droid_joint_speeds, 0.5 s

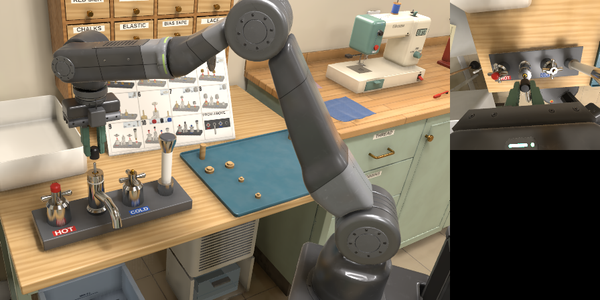R joints -5 43 59 0 78 46, 662 -12 207, 0 0 -100, -66 -76 0, 21. Torso joints 426. Camera 158 769 760, 22 -83 -51, -95 -30 9

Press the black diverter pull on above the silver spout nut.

[0.00, 0.04, 0.06, 0.00, -0.10, 0.00, 1.00, 0.000]
